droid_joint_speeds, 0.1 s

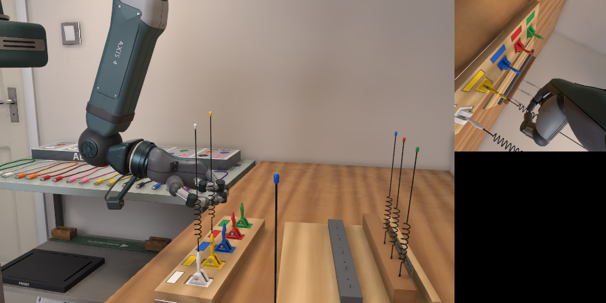R joints 82 80 122 -97 -80, 91 -464 127, -49 -82 -30, 86 -51 -2, 0, tips 18 35 106, 19 54 108, 7 45 63. Torso joints 866. Base. Camera -522 -756 342, 90 40 -19, 40 -92 -1

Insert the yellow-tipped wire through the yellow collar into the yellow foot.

[0.01, 0.05, -0.04, -0.01, 0.00, 1.00, 0.000, 0.000, 0.000, 0.000, 0.000, 0.000, 0.000, 0.000, 0.000, 0.000, 0.000, 0.000, 0.00]
